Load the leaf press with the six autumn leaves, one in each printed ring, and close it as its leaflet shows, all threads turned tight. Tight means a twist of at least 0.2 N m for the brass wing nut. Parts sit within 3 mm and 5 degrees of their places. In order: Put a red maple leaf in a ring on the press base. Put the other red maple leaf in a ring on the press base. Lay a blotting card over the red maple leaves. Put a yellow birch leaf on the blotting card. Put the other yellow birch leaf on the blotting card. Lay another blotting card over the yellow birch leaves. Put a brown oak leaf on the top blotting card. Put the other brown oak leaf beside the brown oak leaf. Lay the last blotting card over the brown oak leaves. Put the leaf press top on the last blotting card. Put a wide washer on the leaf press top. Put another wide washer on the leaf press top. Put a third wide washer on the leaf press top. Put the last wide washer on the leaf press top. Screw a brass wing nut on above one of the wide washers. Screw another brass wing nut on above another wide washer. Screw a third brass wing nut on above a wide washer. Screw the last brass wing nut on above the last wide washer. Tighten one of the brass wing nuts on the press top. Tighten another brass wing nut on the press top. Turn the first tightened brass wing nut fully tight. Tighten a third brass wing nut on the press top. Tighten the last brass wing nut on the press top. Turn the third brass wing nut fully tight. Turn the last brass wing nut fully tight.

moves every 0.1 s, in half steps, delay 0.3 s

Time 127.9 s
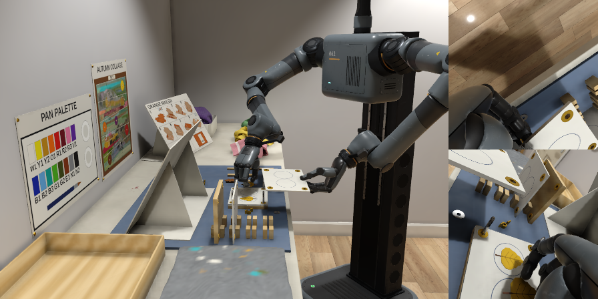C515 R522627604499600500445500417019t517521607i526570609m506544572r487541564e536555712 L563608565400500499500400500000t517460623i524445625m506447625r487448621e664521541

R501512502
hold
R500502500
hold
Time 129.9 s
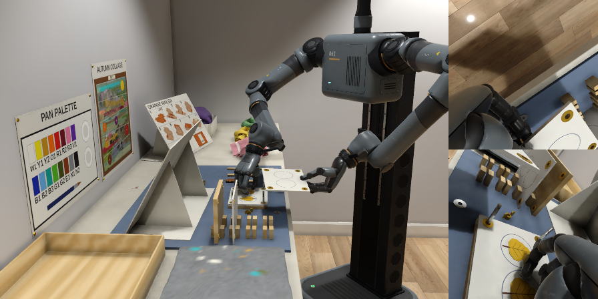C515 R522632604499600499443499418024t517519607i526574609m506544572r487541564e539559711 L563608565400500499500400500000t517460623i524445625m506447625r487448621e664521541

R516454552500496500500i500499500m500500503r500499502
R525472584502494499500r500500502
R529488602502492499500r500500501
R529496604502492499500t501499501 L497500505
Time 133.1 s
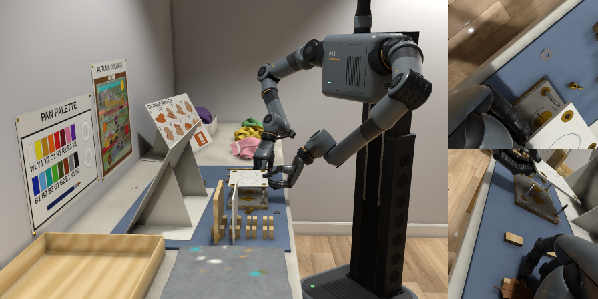C515 R542636661500600500449500414026t518517608i527576609m506544575r487540566e555546762 L537616595400508506493401509000t517460623i524446624m506447625r487449621e629538545

L501516502
L500516500
L502514499
L500512500499500498500
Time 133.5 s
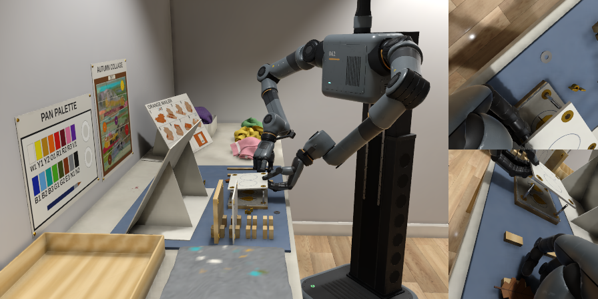C515 R542636661500600500449500414026t518517608i527576609m506544575r487540566e555546762 L537618595401511507490401512000t517460623i524446624m506447625r487449621e628537546

L500508500500500497500
L500504500500500497500
L500504500499500496500
L498504501499500496500
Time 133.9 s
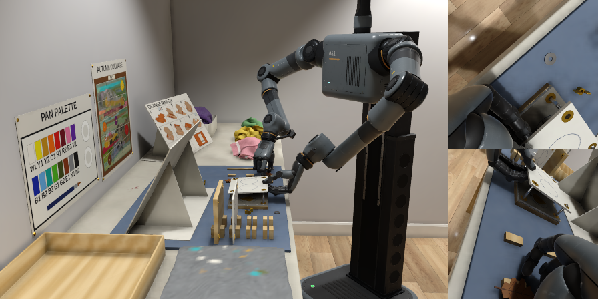C515 R542636661500600500449500414026t518517608i527576609m506544575r487540566e555546762 L537622595401512507489401512000t517460623i524446624m506447625r487449621e627539546

L500502500499500496500
L500502500499500496500
L500504500
L500504500500500497500
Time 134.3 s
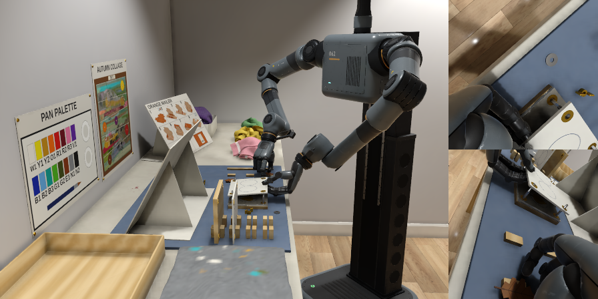C515 R542636661500600500449500414026t518517608i527576609m506544575r487540566e555546762 L536622595401515507486402513000t517460623i524446624m506447625r487449621e626539547

L500504500502500496500
L500502500499500496500
hold
hold
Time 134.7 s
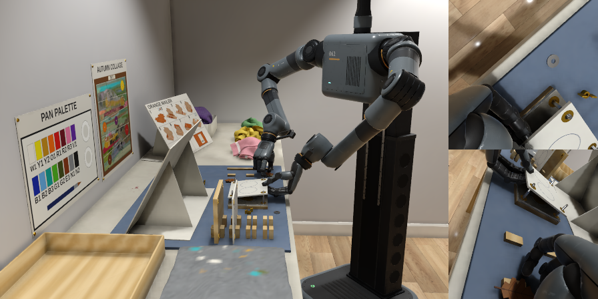C515 R542636661500600500449500414026t518517608i527576609m506544575r487540566e555546762 L537623595402517507484402513000t517460623i524446624m506447625r487449621e625538547

Rt500503500i500497500 Lt502476489i499518491m500508496r500502499
Rt500506500i500495500 Lt501492497i500506498m500503499r500501500
Lt500501500i500499500m500499500r500499500
Ri500495500 Lt500501500i500498500r500499500
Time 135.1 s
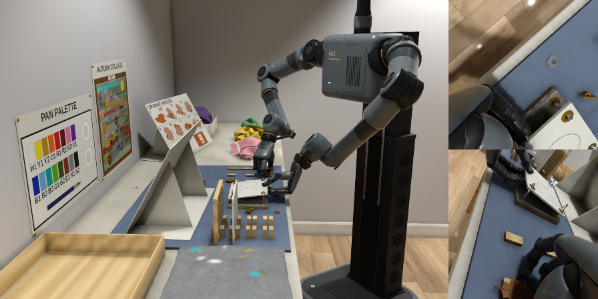C515 R542636661500600500449500414026t518517608i527575609m506544575r487540566e555546762 L536624595402519507482402513000t517460623i524446624m506447625r487448621e624538547

Ri500495500 Lt500501500i500498500m500498500r500498500
Rt500497500i500499500 Lt500501500i500498500m500498500r500497500
Rt500498499m500500499r500500499 Lt500504500i500495500m500493500r499493500
Lt500505500r499493500
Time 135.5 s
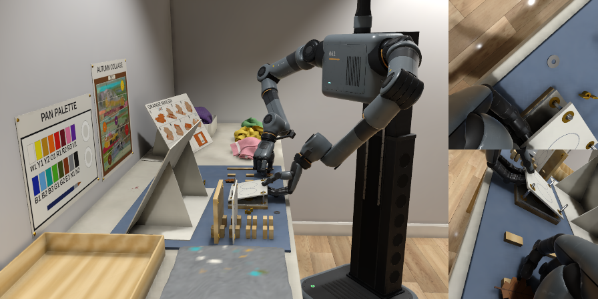C515 R542636661500600500449500414019t517522608i526570609m506544575r487540566e555546762 L536624595402519507482402513002t517463623i524443625m506445625r487447621e624538547

Rt500502499i500498499m500500498 Lt500503500m500496500
Rt500502500r500500499 Li500499500m500496500
Rt500504500i500495500m500500501r500500501 Lr500499500
Rt500504500m500500502 Lm500496501
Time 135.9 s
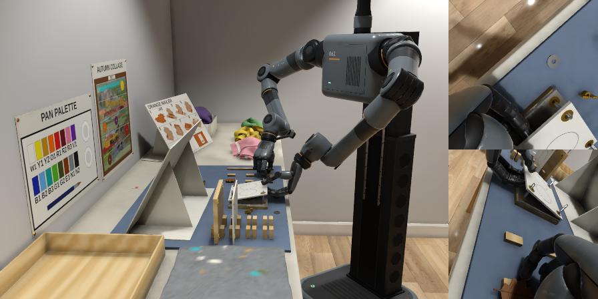C515 R542636661500600500449500414020t517520607i526570609m506544574r487540566e555546762 L536623595402519507483402513010t517467623i525439625m506442624r486440621e624538547

Rt500504500i500501500 Lm500495502
Rt500504500
Lm500495502
Rt500503500 Lm500495502
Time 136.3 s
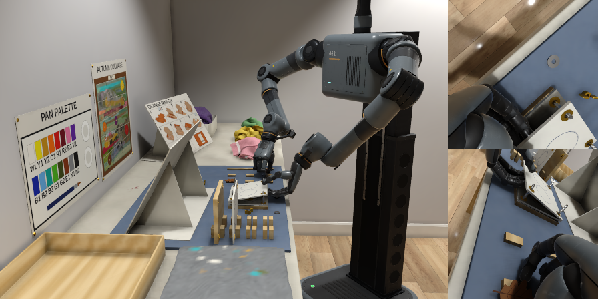C515 R542636660500600500449500414014t517525607i526567609m506544575r487540566e555546762 L537623595402519507482402513011t517467623i525439625m506441623r486439621e625538547

Rt500503500
L500500500m500494502
Rt500502500
hold
Li500501500
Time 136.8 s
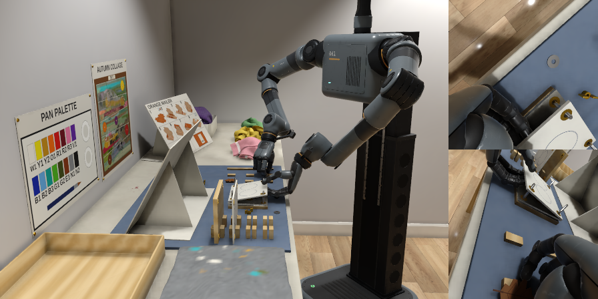C515 R542636661500600500449500414011t518529608i526569609m506544575r487540566e555546762 L537623595402519507482402513011t517467623i525438625m506440624r486439621e625537547

Rt500502500
Rt500498500i500499500
Rm500500499r500500499
Rm500500498 L499502498
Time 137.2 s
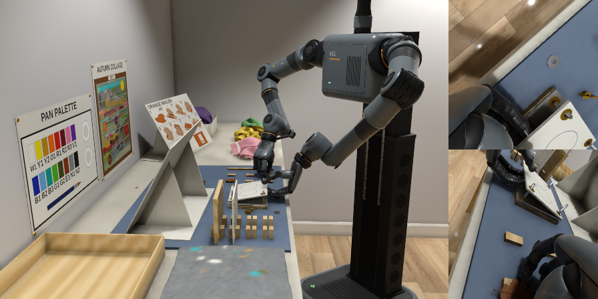C515 R542636661500600500449500414010t517530608i526569609m506544575r487540566e555545762 L537623595402519507482402513012t517467623i525438625m506439625r486439621e625537547

Rr500500498 L497504500
Rt500501500i500499500m500500501r500500501
Rt500504500i500495500 L499504498
L496504498500500494500
Ri500501500 L494502500500498484500
